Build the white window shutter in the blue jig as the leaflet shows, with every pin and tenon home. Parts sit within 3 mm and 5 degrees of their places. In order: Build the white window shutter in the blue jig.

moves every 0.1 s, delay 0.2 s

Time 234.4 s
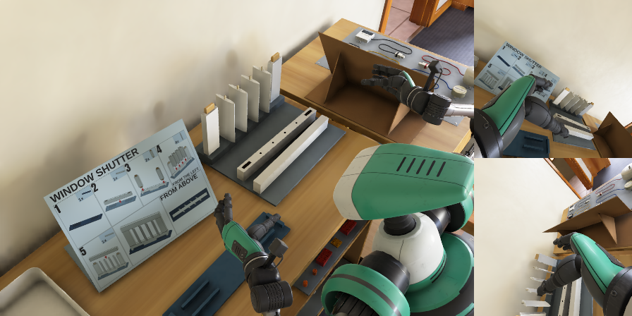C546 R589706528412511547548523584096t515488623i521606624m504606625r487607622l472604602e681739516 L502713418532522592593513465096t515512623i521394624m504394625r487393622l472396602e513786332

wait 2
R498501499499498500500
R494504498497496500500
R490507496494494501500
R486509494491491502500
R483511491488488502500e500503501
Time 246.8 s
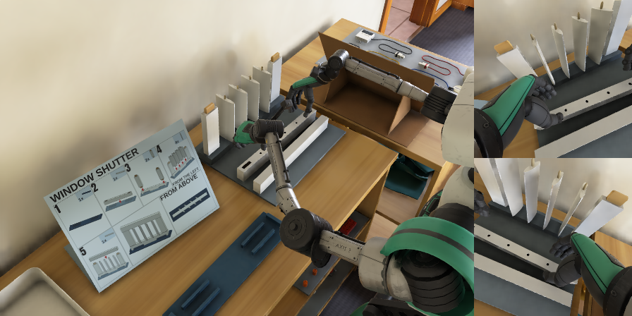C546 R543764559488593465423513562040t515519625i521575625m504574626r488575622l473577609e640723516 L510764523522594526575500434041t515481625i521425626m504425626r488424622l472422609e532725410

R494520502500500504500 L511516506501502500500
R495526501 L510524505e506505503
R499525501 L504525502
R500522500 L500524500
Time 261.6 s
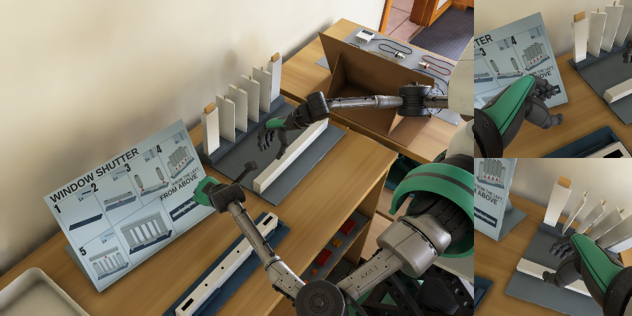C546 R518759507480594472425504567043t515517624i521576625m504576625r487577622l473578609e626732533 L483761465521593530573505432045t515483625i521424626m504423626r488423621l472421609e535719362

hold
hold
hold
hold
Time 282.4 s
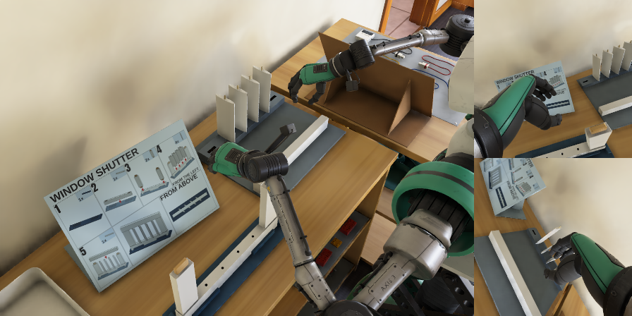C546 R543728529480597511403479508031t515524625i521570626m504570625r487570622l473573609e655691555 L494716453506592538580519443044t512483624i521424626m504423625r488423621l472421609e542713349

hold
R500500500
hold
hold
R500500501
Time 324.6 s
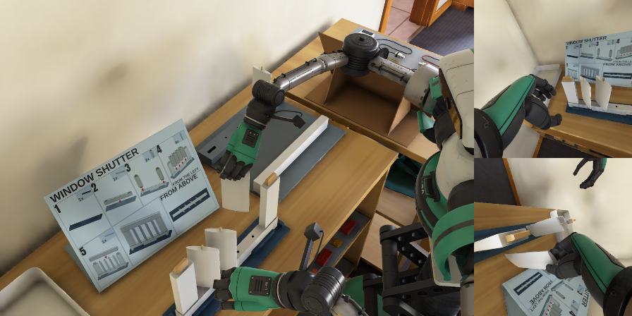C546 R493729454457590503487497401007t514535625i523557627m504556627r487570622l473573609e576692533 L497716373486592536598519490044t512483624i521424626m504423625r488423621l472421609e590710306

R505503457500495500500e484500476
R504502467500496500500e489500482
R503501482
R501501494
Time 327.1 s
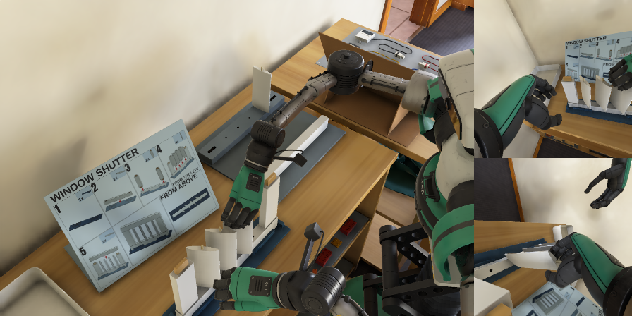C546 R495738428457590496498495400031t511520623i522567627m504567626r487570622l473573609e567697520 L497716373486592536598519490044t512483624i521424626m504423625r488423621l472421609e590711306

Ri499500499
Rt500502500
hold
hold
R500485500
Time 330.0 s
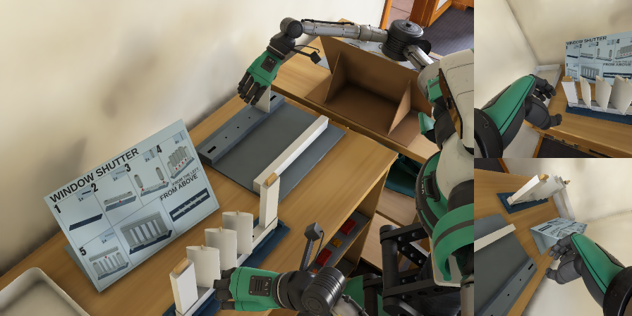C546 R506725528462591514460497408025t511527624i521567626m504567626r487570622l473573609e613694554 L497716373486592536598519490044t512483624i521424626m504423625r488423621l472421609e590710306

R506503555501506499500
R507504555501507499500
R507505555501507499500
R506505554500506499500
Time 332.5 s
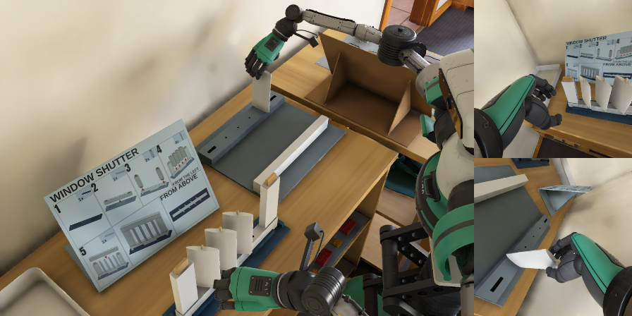C546 R511744583468593521443499418021t512529625i521566626m504565626r487570622l473573609e610698554 L497716373486592536598519490044t512483624i521424626m504423625r488423621l472421609e590710306

Rt502507498m501489496
Rt502511496i499493499m501490497
Ri499493499
Rt503515495i500493499
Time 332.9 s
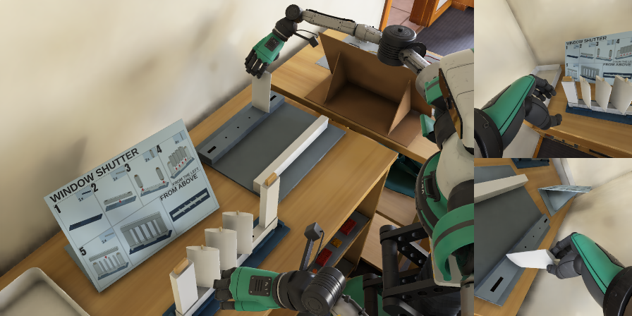C546 R511744583468593521443499418008t512535625i521559626m504557626r487570622l473573609e610698554 L497716373486592536598519490044t512483624i521424626m504423625r488423621l472421609e590710306

Rt503519494i500491498
Rt504523492
hold
hold
R500495500t500504499
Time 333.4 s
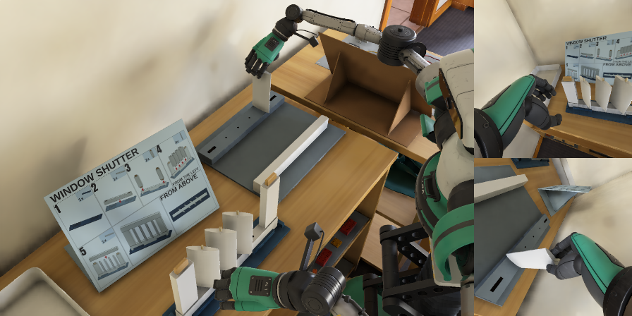C546 R511744583468593521443499418007t513536625i522559627m504557627r487570622l473573609e610698554 L497716373486592536598519490044t512483624i521424626m504423625r488423621l472421609e590710306

R500490500t500507498
R500483500t500511497
R501479500t502517495
R501476500t503523493
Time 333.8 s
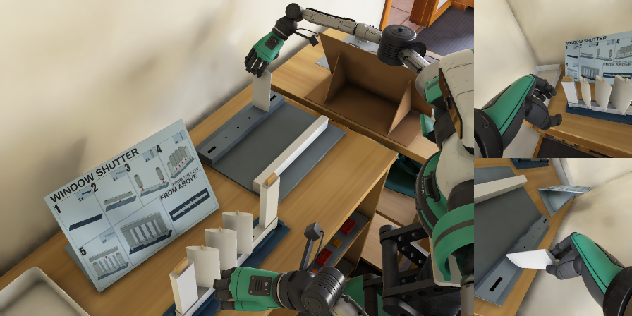C546 R511742583468593521443499418007t513533626i522557627m504555627r487570622l473573609e610697554 L497716373486592536598519490044t512483624i521424626m504423625r488423621l472421609e590710306

R500476500t504526491
R500484500
R500493500
R500499500
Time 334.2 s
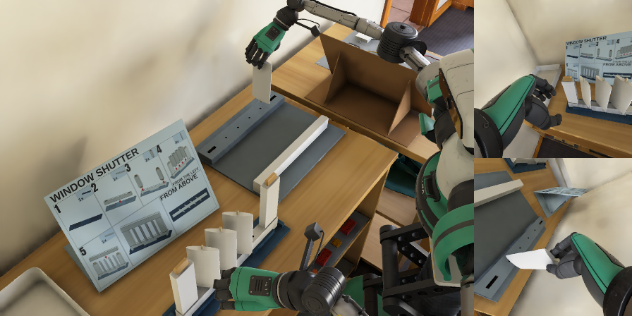C546 R511733583468592521443499418006t513536625i522559627m504557627r487570622l473573609e609695553 L497716373486592536598519490044t512483624i521424626m504423625r488423621l472421609e590710306

hold
R500499497
R497499484500498500500
R495499470500497500500
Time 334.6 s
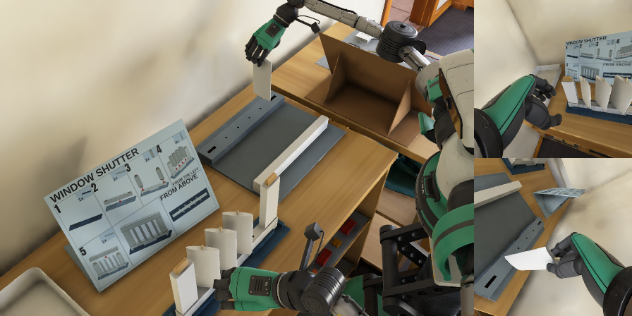C546 R511731583468593521443499418006t514537625i522560628m504558628r487570622l473573609e609695553 L497716373486592536598519490044t512483624i521424626m504423625r488423621l472421609e590710306

R493498456499495500500
R491497449499494500500
R490498445499493500500e504497501
R490498445499494500500
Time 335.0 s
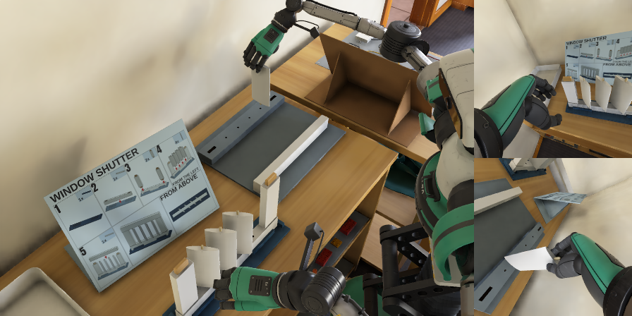C546 R509731572467593520446499416006t514537625i522560628m504558628r487570622l473573609e612695554 L497716373486592536598519490044t512483624i521424626m504423625r488423621l472421609e590710306

R491498445498494500500
R491498445498493501500
R491498445499493501500
R490498445499494500500
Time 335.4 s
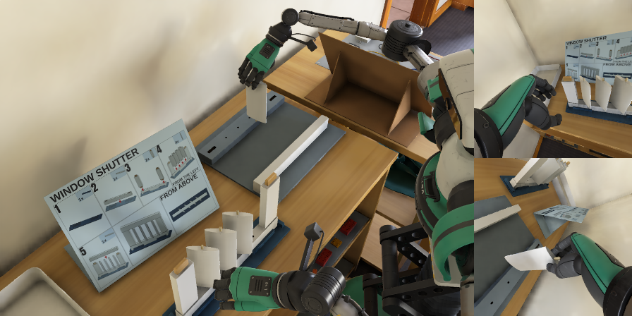C546 R506730552466593516453498412006t514538625i522560628m504558628r487570622l473573609e613695554 L497716373486592536598519490044t512483624i521424626m504423625r488423621l472421609e590710306

R490498445498494500500
R490498445498494500500e482498494
R491498446499494500500e481496493
R491498446499494500500e480497492
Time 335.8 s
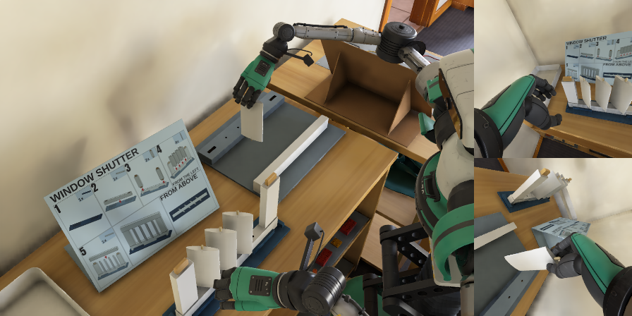C546 R502729529465593511461496408006t514538625i522560628m504558628r487570622l473573609e608695553 L497716373486592536598519490044t512483624i521424626m504423625r488423621l472421609e590710306

R490499446499493501500e477500490
R490499445499493501500e475500488
R490498445499494500500e475499486
R490499445499494500500e472499483
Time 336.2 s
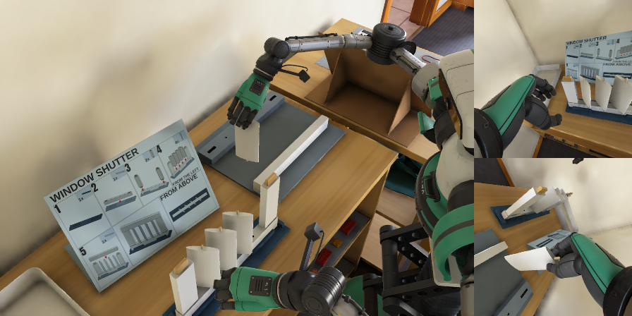C546 R498729503464593506471495404006t514538625i522560628m504558628r487570622l473573609e599694550 L497716373486592536598519490044t512483624i521424626m504423625r488423621l472421609e590711306

R490499446499494500500e472499481
R490500446499494501500e473499480
R491499446499494501500e472499477
R492499445499493500500e473500475
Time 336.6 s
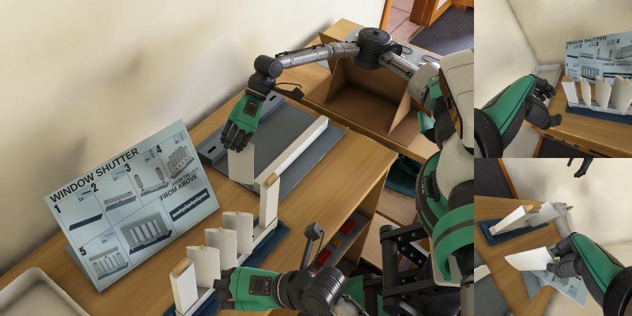C546 R495729482464593502479493402006t514538625i522560628m504558628r487570622l473573609e587694543 L497716373485592536598519490044t512483624i521424626m504423625r488423621l472421609e590710306

R496499447499493500500e477499476
R503500450499494501500e481500479
R512501459499494501500e490500488
R521503469498494500500e497501497
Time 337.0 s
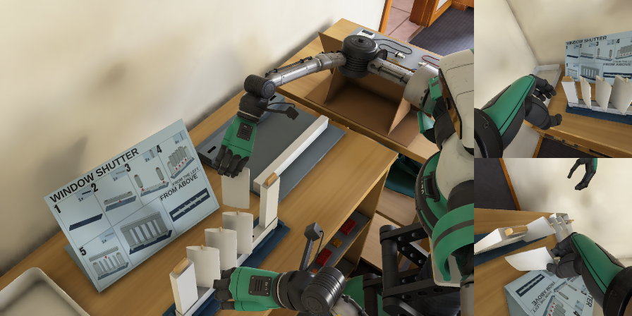C546 R491729457464593496489492401006t514538625i522560628m504558628r487570622l473573609e576693533 L497716373486592536598519490044t512483624i521424626m504423625r488423621l472421609e590710306

R527504481498495500500
R528504489499495500500
R518502495
R507501499
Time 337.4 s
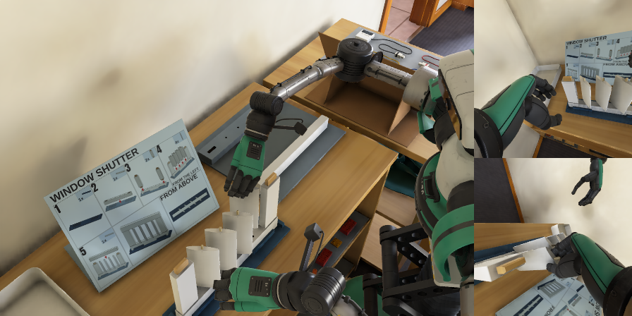C546 R498730443464593492497490401006t514538625i522560628m504558628r487570622l473573609e574694530 L497716373486592536598519490044t512483624i521424626m504423625r488423621l472421609e590711306

hold
R500500500
R500500500
R500503500499499500500
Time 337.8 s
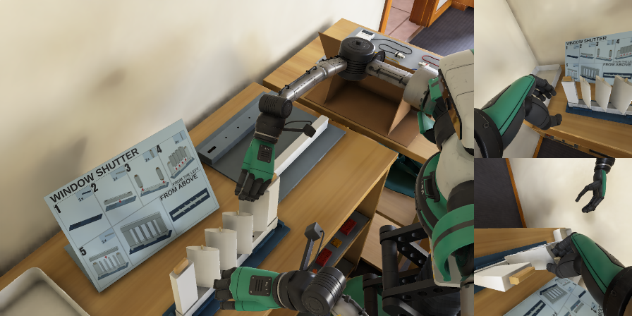C546 R504730442464593490500490401006t514538625i522560628m504558628r487570622l473573609e575694532 L497716373486592536598519490044t512483624i521424626m504423625r488423621l472421609e590711306

R500507501498498500500
R500507501
R500505500
hold
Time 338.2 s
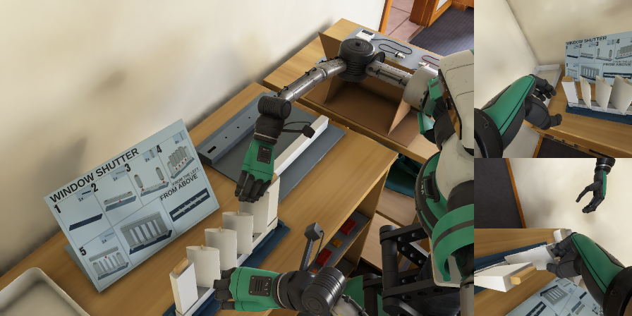C546 R504732442464593489501489401006t514538625i522560628m504558628r487570622l473573609e575696532 L497716373486592536598519490044t512483624i521424626m504423625r488423621l472421609e590711306

hold
hold
R500500501500500501500
R500501501
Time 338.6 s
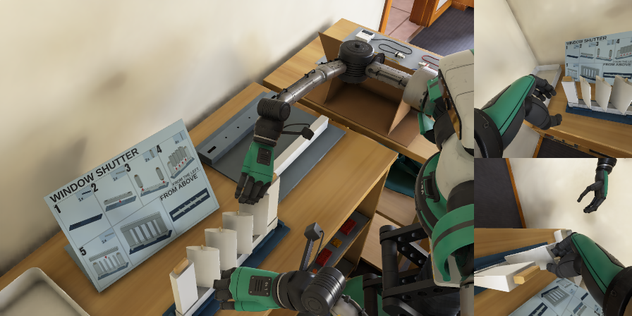C546 R504733442464593488502488401006t514538625i522560628m504558628r487570622l473573609e576696532 L497716373486592536598519490044t512483624i521424626m504423625r488423621l472421609e590711306

R501503500
R501505500
R500507500
R500507500
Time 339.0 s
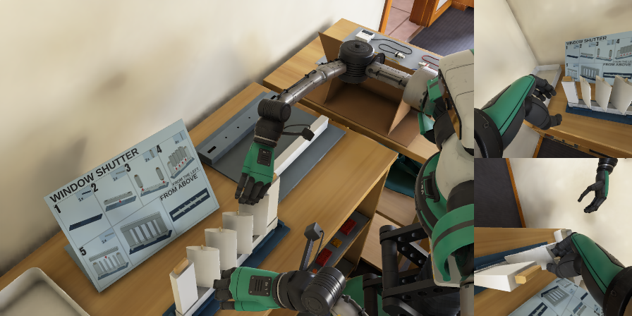C546 R504734442463592488502488401006t514538625i522560628m504558628r487570622l473573609e576697533 L497716373486592536598519490044t512483624i521424626m504423625r488423621l472421609e590711306

R500507500
R501507500
R501505500
hold
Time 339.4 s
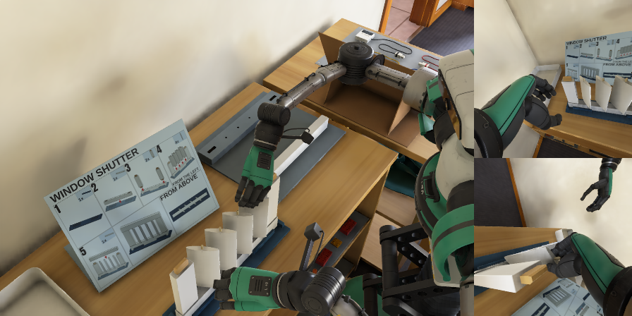C546 R504737442464592488502488401006t514538625i522560628m504558628r487570622l473573609e576698533 L497716373486592536598519490044t512483624i521424626m504423625r488423621l472421609e590711306

hold
Rt498485499i500505500m500508499
Rt499489498i499507500m500507499
Rt500489498i499507500m501507499
Rt499490500i500506500m500506500
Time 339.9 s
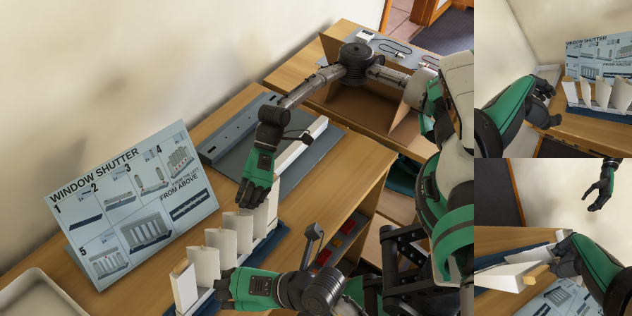C546 R504738442463592488502488401007t514538625i522560628m504559628r487570622l473573609e576699533 L497716373486592536598519490044t512483624i521424626m504423625r488423621l472421609e590711306

Rt499497500i500503499m500503499
Rt499501501m500501499
Ri500499499
Rt500503501i500499499
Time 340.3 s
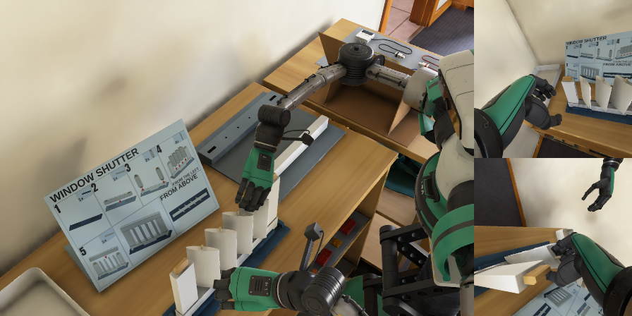C546 R504738442464592488502488401029t512523623i521568627m504568626r487570622l473573609e576699533 L497716373486592536598519490044t512483624i521424626m504423625r488423621l472421609e590711306

Ri500499499
hold
hold
hold
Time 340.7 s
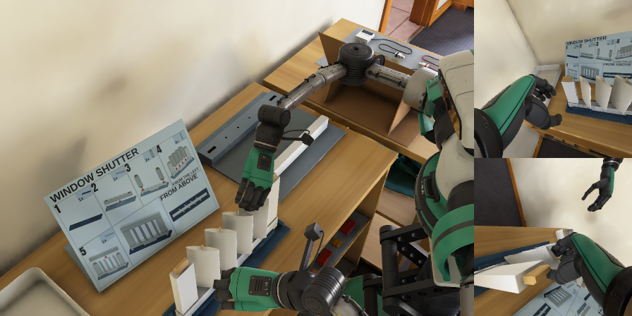C546 R504738442464592488502488401026t512526624i521567626m504568625r487570622l473573609e576699533 L497716373486592536598519490044t512483624i521424626m504423625r488423621l472421609e590711306

hold
hold
hold
hold
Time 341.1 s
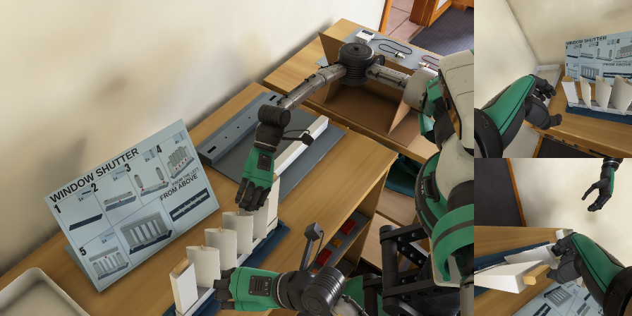C546 R504738442463592488502488401025t512527624i521567625m504568625r487570622l473573609e576699533 L497716373486592536598519490044t512483624i521424626m504423625r488423621l472421609e590711306

R500486500t503496500i500504500m500504500r500501500l500501500
R500473501500501500500t503491500i500508500m500508500r500505500l500505500e500486500
R499465503499504499500r500505500e501482501
R498466505497508497500e503484503
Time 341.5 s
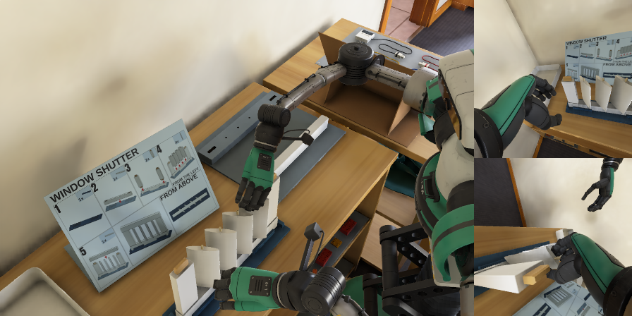C546 R504737442464592488502488401027t513526625i521568625m504569625r487571622l473573609e576698533 L497716373486592536598519490044t512483624i521424626m504423625r488423621l472421609e590711306

R496472510496512495500
R495479515495515494500
R493488519494517494500
R493496521494517494500
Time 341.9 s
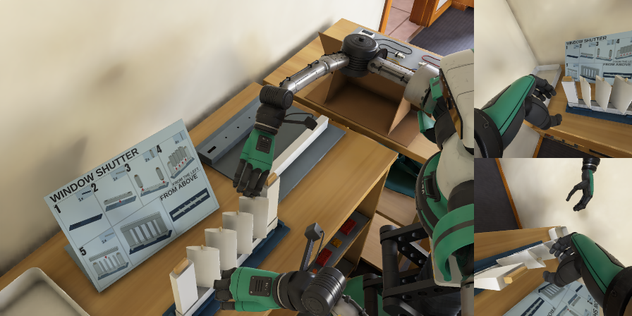C546 R503723444466593489491485402042t515518624i521575626m504575625r487575622l473577609e577692534 L497716373486592536598519490044t512483624i521424626m504423625r488423621l472421609e590710306

R493502523495517494500
R492507524495517494500
R491510525494517494500
R491513527494517494500e512501510
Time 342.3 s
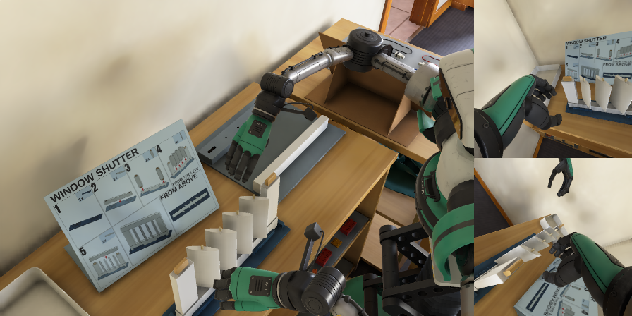C546 R500721452472595488467479408042t515518624i521575626m504576625r487576622l473577609e581691538 L497716373486592536598519490044t512483624i521424626m504423625r488423621l472421609e590710306

R491514528495516494500
R491515528495516494500
R491517528494517494500
R491518528494517494500
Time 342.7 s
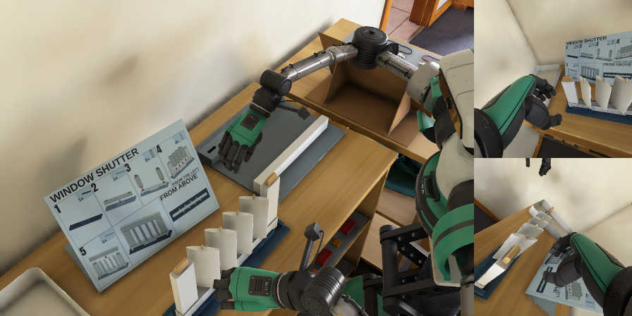C546 R497725462478597486447476419042t515518624i521575626m504576625r487576622l473578609e586692542 L497716373486592536598519490044t512483624i521424626m504423625r488423621l472421609e590710306

R491519529494517494500
R490520530495517494500
R491520530495517493500
R490520530495517494500e504502503
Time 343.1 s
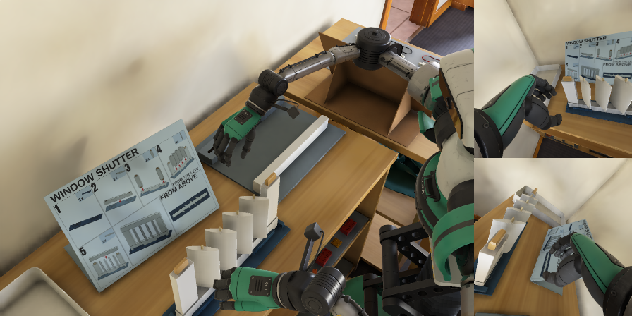C546 R493733475484597482425476438042t515518624i521575626m504576625r487576622l473578609e590694544 L497716373486592536598519490044t512483624i521424626m504423625r488423621l472421609e590710306

R490521531494517494500e504502503
R490523531494517494500
R491523531495516494500
R490523532495516494500
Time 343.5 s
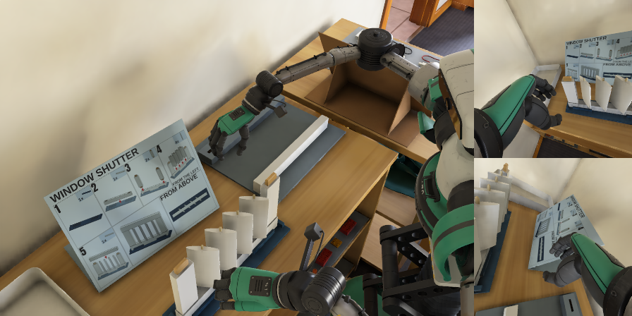C546 R488742487489597477410480460042t515518624i521575626m504576625r487576622l473578609e592696546 L497716373486592536598519490044t512483624i521424626m504423625r488423621l472421609e590711306

R490524532495517494500
R490525532495517494500
R490525532495517494500
R490524532495517494500
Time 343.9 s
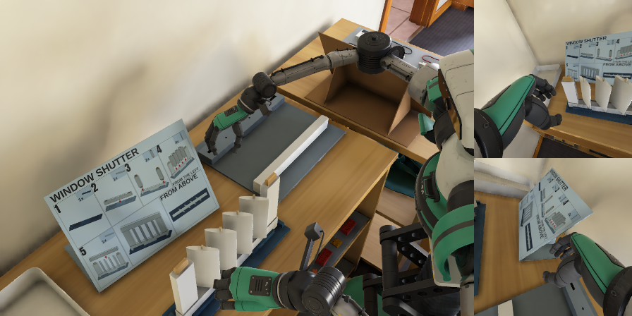C546 R484752500492595471402487484042t515518624i521575626m504576625r487576622l473578609e592699546 L497716373486592536598519490044t512483624i521424626m504423625r488423621l472421609e590711306

R491522529495515495500
R492519525496513496500e492504494
R496511515498508498500
hold
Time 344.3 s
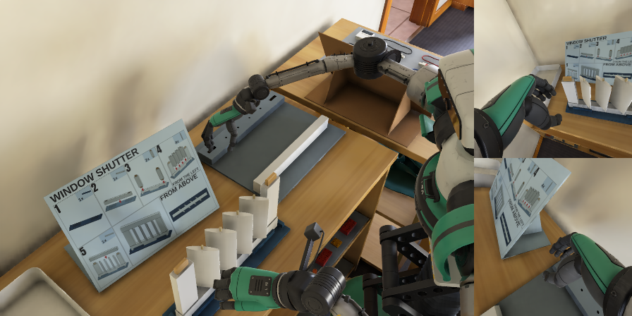C546 R479762512493593465400496508042t515518624i521575626m504576625r487576622l473578609e590703544 L497716373486592536598519490044t512483624i521424626m504423625r488423621l472421609e590711306

hold
hold
hold
B498502493
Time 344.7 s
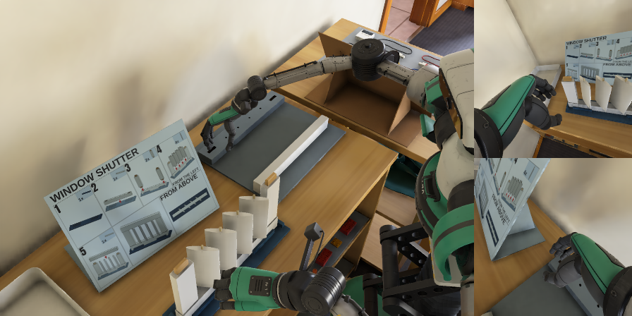C546 R478765516493593463401498515042t515518624i521575626m504576625r487576622l473578609e589703543 L497716373486592536598519490044t512483624i521424626m504423625r488423621l472421609e590710306

B493505479
B489509464
R502498499500500500500 B485513451
R501498499 B481517440
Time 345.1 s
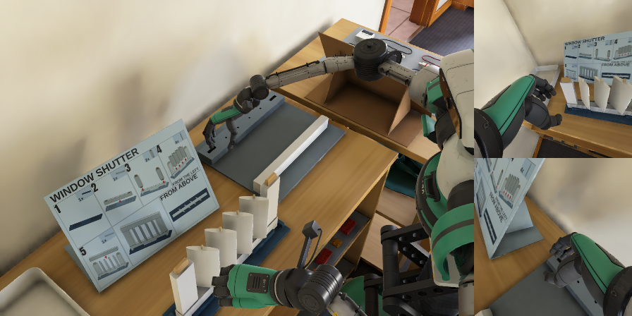C546 R481766519492593464401498517042t515518624i521575626m504576625r487576622l473578609e593703543 L496716376487592537597519487044t512483624i521424626m504423625r488423621l472421609e588710306

B478519431
B478520425
B478520423
B478520425
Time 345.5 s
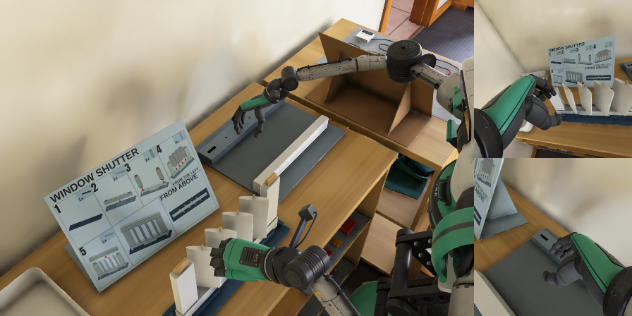C546 R505766535486593466406498533042t515518624i521575626m504576625r487576622l473578609e618703540 L496716391493592538594519471044t512483624i521424626m504423625r488423621l472421609e575710307

B479519430
B481517438
B484513449
B488510462
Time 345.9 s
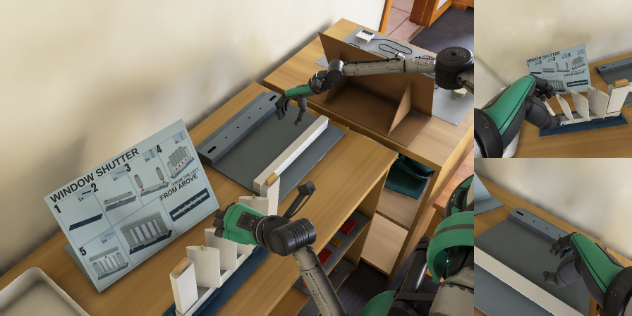C546 R534765548480593469414498550042t515518624i521575626m504576625r487576622l473578609e649703531 L498716409500592539587519454044t512483624i521424626m504423625r488423621l472421609e558710312

B493506477
hold
hold
hold
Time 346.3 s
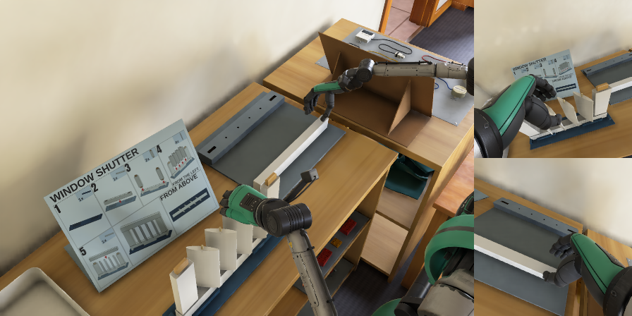C546 R556765554476593472421498561042t515518624i521575626m504576625r487576622l473578609e666703523 L502716420505592539580520443044t512483624i521424626m504423625r488423621l472421609e549710316

hold
hold
hold
hold
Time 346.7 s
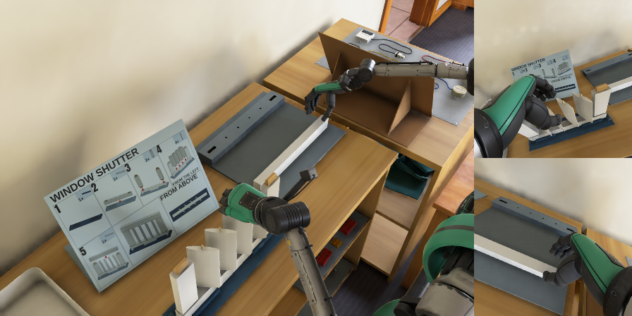C546 R557766555476593472422498562042t515518624i521575626m504576625r487576622l473578609e666703523 L502716422506592539579519442044t512483624i521424626m504423625r488423621l472421609e549710317

hold
L505501512499500500500t503499501i500501500m500502500r500501500l500501500e495485501
L510502522e489482507
L513502530498500500500t503499500m500501500e482501522
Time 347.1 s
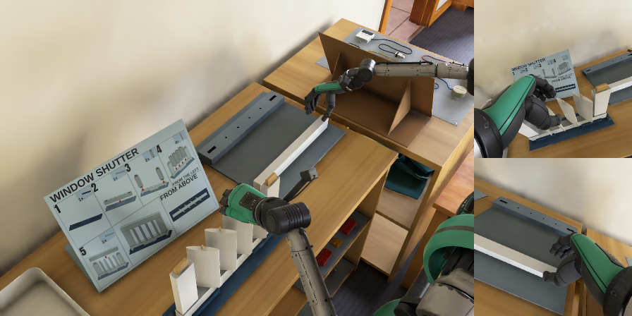C546 R557765554476593472422498562042t515518624i521575626m504576625r487576622l473578609e666703523 L502716421506592539579519442044t512483624i521424626m504423625r488423621l472421609e549710316

L517504540497500499500
R499499501 L520504549497501499500
L522506553497501499500
R500500501 L522507553497501500500
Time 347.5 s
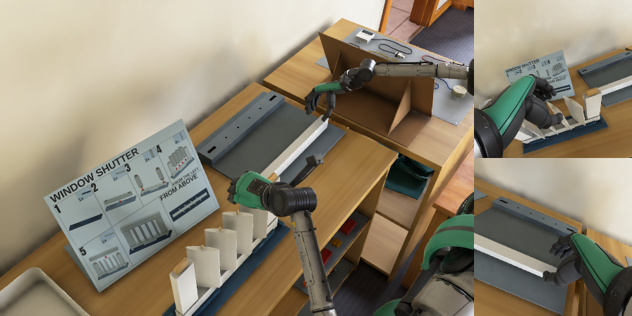C546 R557765554476593472422498562042t515518624i521575626m504576625r487576622l473578609e666703523 L506717431506593536579517442042t515481624i521425626m504425625r488424621l472422609e542711325

L522509553496500500500
L521513552496500500500
L518518551497501500500
R500500500 L515523549497501500500
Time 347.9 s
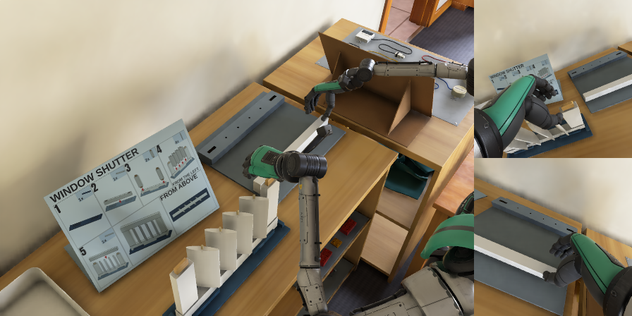C546 R557765555476593472422498562042t515518624i521575626m504576625r487576622l473578609e665703523 L515720452508595531579514440042t515481624i521425626m504425625r488424621l472422609e535721351

L513527548497500499500
L511529547497500499500
L509533545497501500500
R500500501 L507534544497501500500e510504535
